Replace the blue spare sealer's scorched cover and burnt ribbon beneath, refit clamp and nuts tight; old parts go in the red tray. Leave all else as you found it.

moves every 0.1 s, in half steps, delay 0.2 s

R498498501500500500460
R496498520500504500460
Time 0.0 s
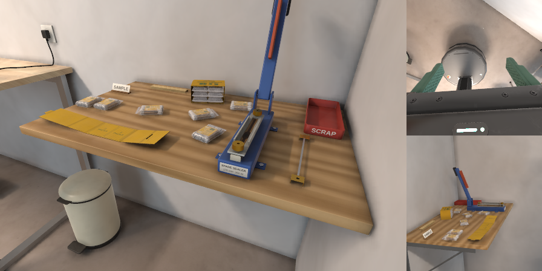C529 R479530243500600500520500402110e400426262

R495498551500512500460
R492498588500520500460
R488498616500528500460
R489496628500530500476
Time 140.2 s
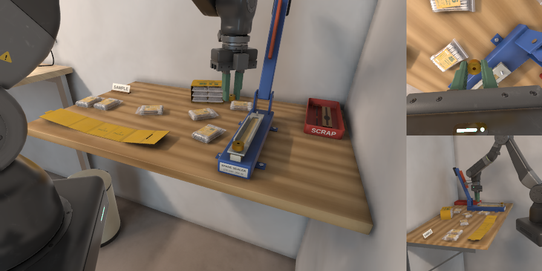C529 R521557402500600499588501547022e466440355

R539496489502398499500
R541498489501398498500
R538502491501398498500
R534506491500398500500
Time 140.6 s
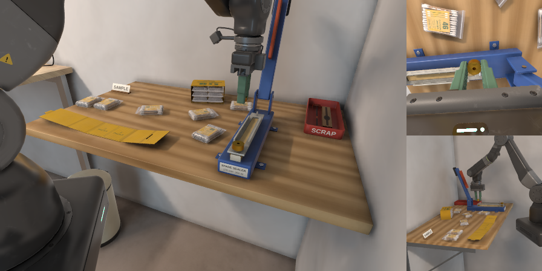C529 R529557399500600500531500595022e470441355

R527508493500402500500
R518516495500432500500
R512524495501464498500
R507516498501486498500
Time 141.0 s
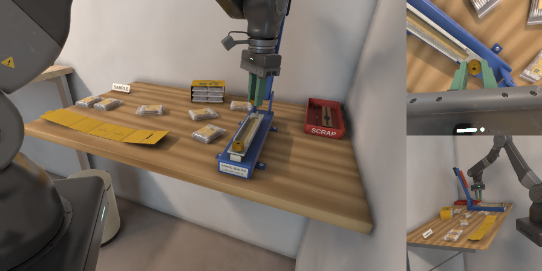C529 R536558398500600500458500591022e475444356

hold
R499498498
hold
hold
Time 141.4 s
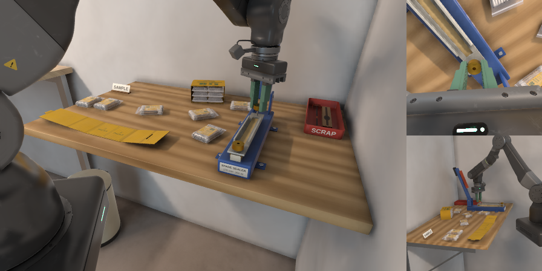C529 R538562398501600500443501582022e477446357

hold
R499500498
R499504498
R499508498
R499510498
R499508498502498501500
R499508498
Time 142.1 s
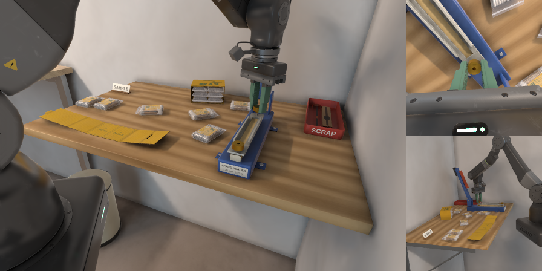C529 R538563398501600500444501583022e478446358

R499506498500500500500
hold
hold
R499500498500548500500
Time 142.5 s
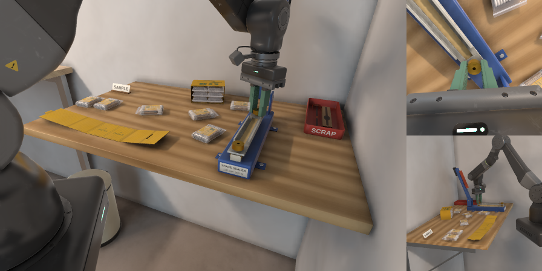C529 R538565398500600500443500582022e479447358

R499500498500598500500
R499500498500616500500
R499500498500616500500
R499500498500616500500
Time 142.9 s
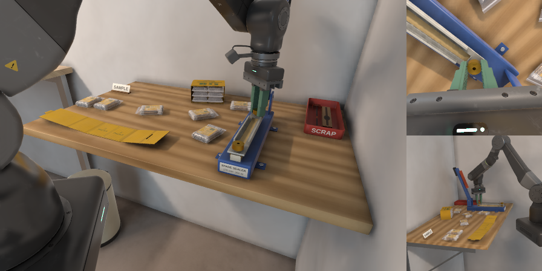C529 R538565398500600500464500593022e479447358

R499500498500618500500
R498500499500618500500
R498500499499616502500
R498500499500616500500
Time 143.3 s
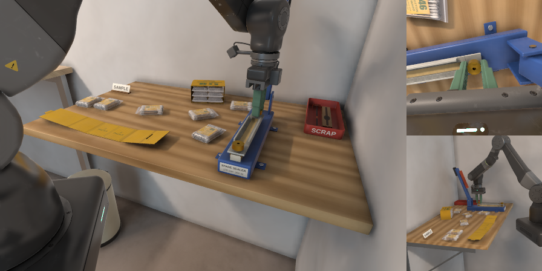C529 R538565398500600500558500582022e479447358

R498500499500618500500
R498500499500618500500
R498500499500616500500
R498500499500616500500
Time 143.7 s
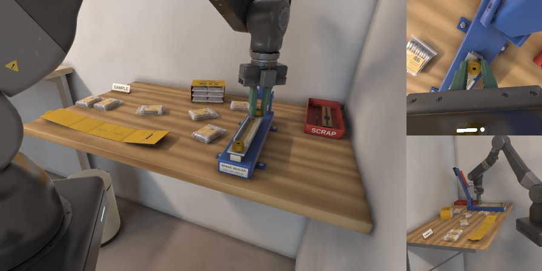C529 R538565398500600500600500508022e479448358

R498500499500616500500
R498500499500616500500
R498500499500616500500
R499500498500616500500
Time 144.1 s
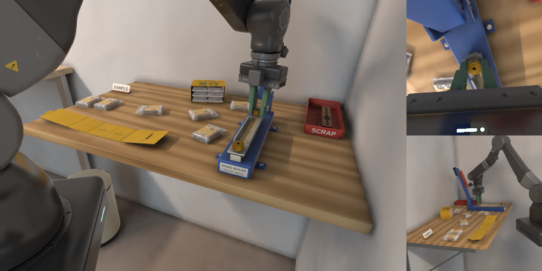C529 R538565398500600500570500429022e479448358

R499500498500616500500
R499500498500616500500
R498500499500616500500
R498500499500616500500
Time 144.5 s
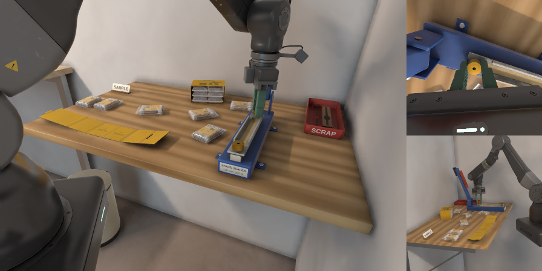C529 R538565398500600500491500400022e479447358

R499500498500616500500
R499500498500616500500
R499500498500608500500
R499500498500568500500
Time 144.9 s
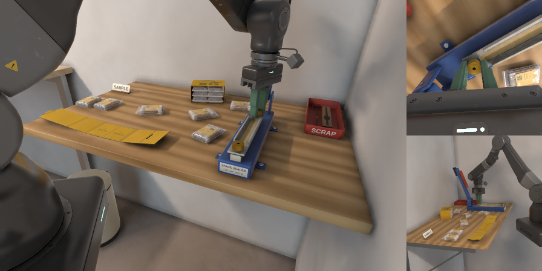C529 R538565398500600500418500443022e479447358

R499500498500524500500
R499500498500504500500
hold
R499500498500498500510
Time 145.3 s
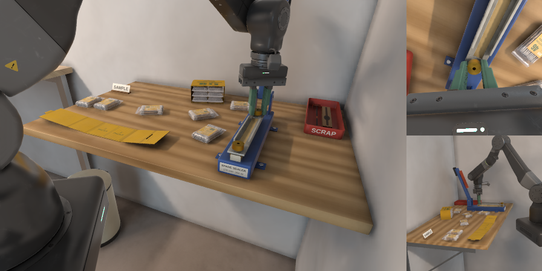C529 R538565398500600500400500491022e479447358

hold
hold
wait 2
R499498498500500500500
R499498498500492500500
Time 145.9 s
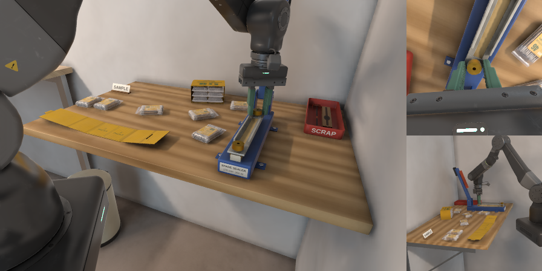C529 R538565398500600500400500491032e479447358

R499498498500452500500
R499498498500408500500
R499498498500388500500
R498498499500384500500
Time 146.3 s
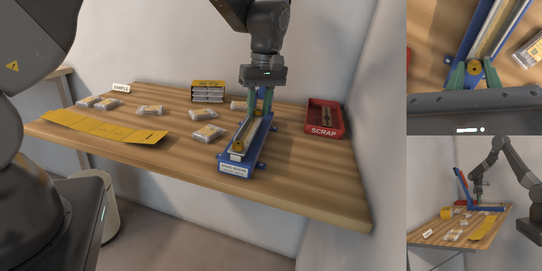C529 R538566398500600500403500476032e479448358

R498498499500384500500
R499498498500384500500
R499498498500384500500
R499498498502384501500
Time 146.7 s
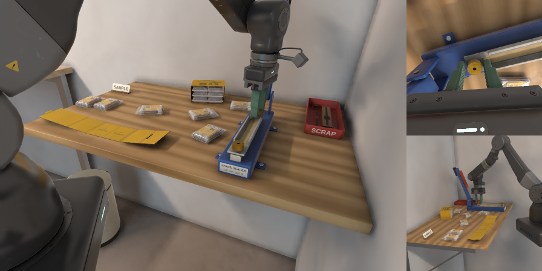C529 R538565398500600500454500411032e479448358

R499498498502384501500
R499498498500384500500
R499498498500384500500
R499498498500384500500
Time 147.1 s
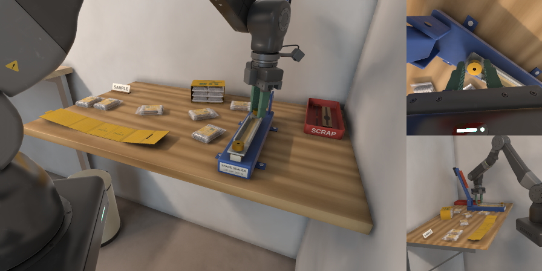C529 R538565398499600500538501408032e479448358

R499498498500384500500
R499498498500384500500
R499500498500384500500
R499500498501384498500
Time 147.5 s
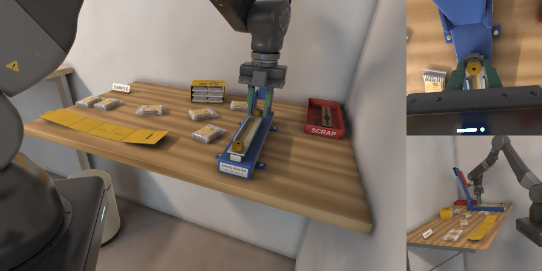C529 R538565398499600500592500460032e479448358

R498498499500384500500
R498496499500384500500
R499498498502384501500
R499498498502384501500
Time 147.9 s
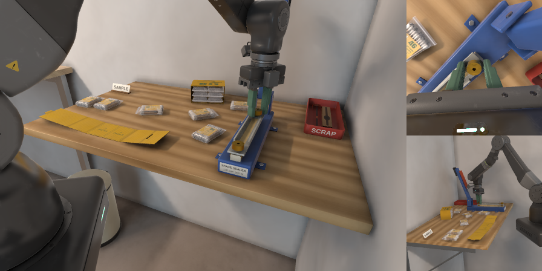C529 R538566398500600499584500554032e479448359

R499498498500384500500
R499498498500384500500
R499498498500384500500
R499498498500392500500
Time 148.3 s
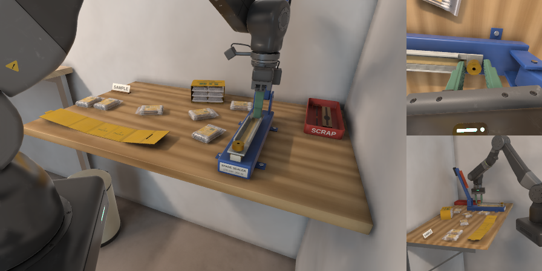C529 R538565398500600500513500599032e479448358

R498498499500432500500
hold
hold
R499498498502500499500
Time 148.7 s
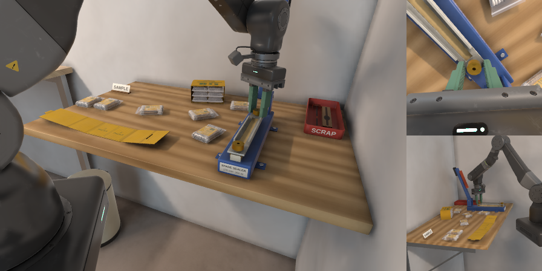C529 R538565398500600499444501583032e479448359

hold
R499498498500500500500
hold
hold
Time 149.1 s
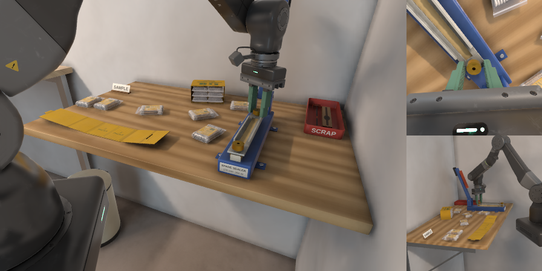C529 R538565398501600500443500582032e479447358

R497498497500500500468
hold
R499498498
hold
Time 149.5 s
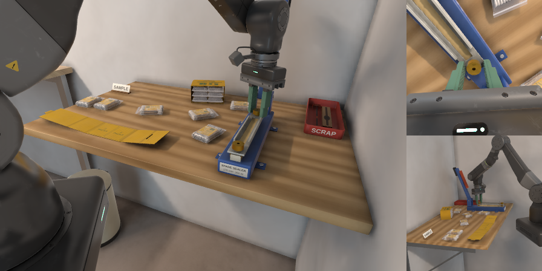C529 R538565398500600500443500582032e479448358

R499498498500508500500
R499498498500550500500
R499498498500592500500
R499498498500612500500
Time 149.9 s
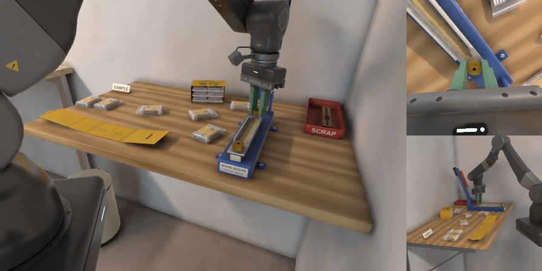C529 R538565398500600500449501586024e479448358

R499498498500616500500
R499498498500616500500
R499498498500616500500
R499498498500616500500
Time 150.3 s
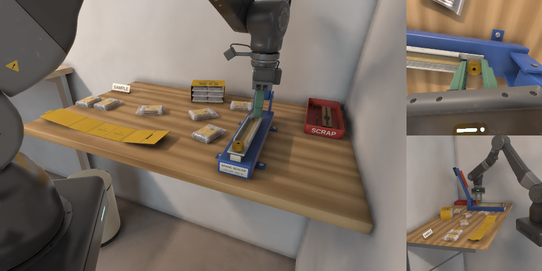C529 R538566398500600500529500596024e479448358

R499498498500616500500
R499498498500616500500
R499498498500616500500
R499498498500616500500
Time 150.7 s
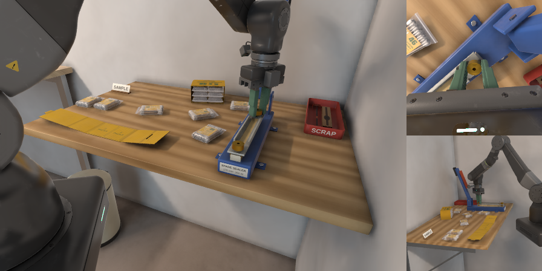C529 R538566398500600500592500540024e479448358

R499498498500616500500
R499498498498616499500
R499498498498616499500
R499498498500616500500
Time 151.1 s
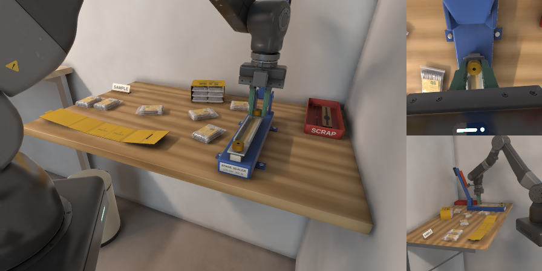C529 R538566398500600500589500455024e479448358

R499498498500616500500
R499498498500616500500
R499498498500616500500
R498498499500616500500
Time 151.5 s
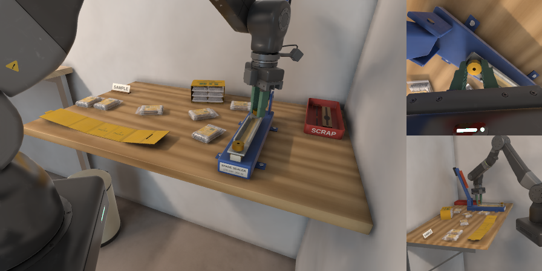C529 R538566398499600500524500403024e479448358

R498498499500616500500
R498498499500616500500
R499498498500616500500
R499498498500616500500
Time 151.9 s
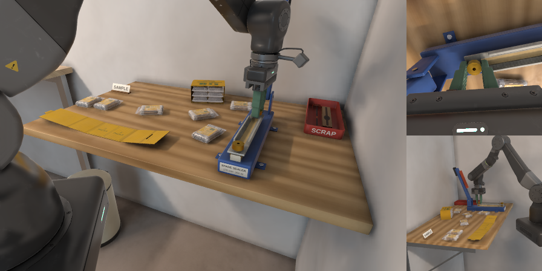C529 R538566398500600501441500419024e479448358

R499498498500608500500
R498498499500568500500
R498498499500526500500
hold
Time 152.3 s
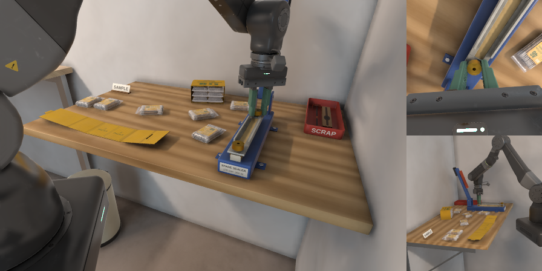C529 R538566398500600501401500486024e479447358

hold
R498498499500498500510
R498498499500498500508
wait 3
R499498498
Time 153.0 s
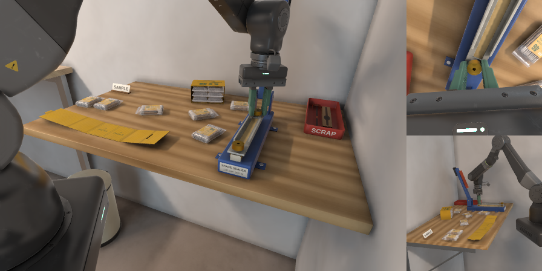C529 R538566398500600500400500492024e479447358

R499498498500492500500
R499498498500452500500
R499498498500408500500
R499498498500388500500
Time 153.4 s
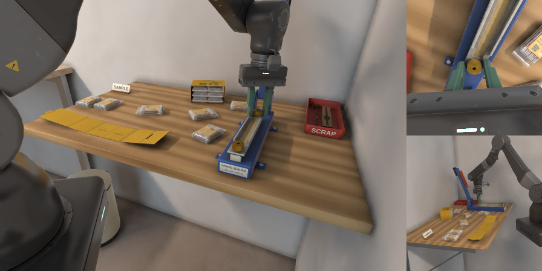C529 R538566398500600500401500489032e479448358

R499498498500384500500
R499498498500384500500
R499498498500384500500
R499498498500384500500
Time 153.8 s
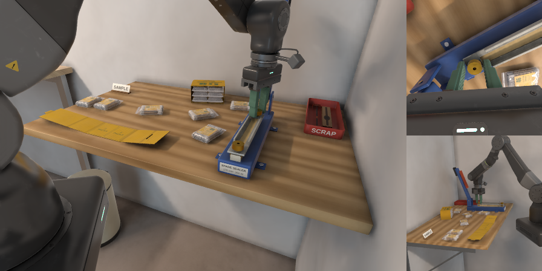C529 R538566398500600500436500423032e479448358

R499498498500384500500
R499498498500384500500
R499498498500384500500
R499498498500384500500
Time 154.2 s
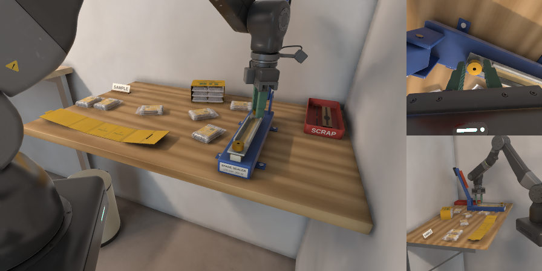C529 R538566398500600500518500402032e479448358

R499498498500384500500
R499498498500384500500
R499498498500384500500
R498498499500384500500
